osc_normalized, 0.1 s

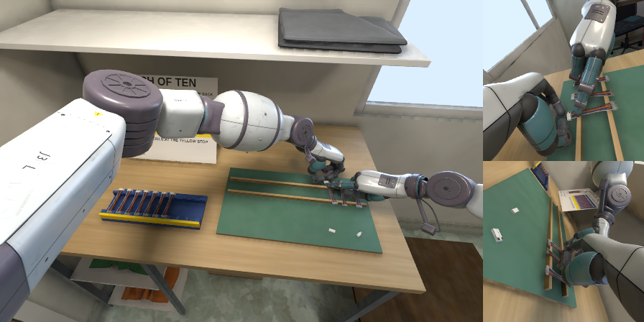R 659 -370 20, 47 2 -88, 39 89 23, 0, tips 44 96 117, 40 138 149, 8 49 80. L 717 -287 9, -11 -10 -99, -29 95 -6, 0, tips 24 -43 133, 27 -72 136, 9 -55 93. Base. Head 0 46. Camera 198 2 631, 70 0 -71, 0 -100 0

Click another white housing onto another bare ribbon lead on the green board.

[0.000, 0.000, 0.000, 0.000, 0.000, 0.000, 1.00, 0.000, 0.000, 0.000, 0.000, 0.000, 0.000, 0.000, 0.000, 0.000, -0.002, 0.000, 0.000, 0.000, 0.000, 0.000, 1.00, 0.000, -0.007, 0.000, 0.003, 0.014, 0.000, 0.000, 0.000, 0.000, 0.000, 0.000, 0.000, 0.000, 0.000]
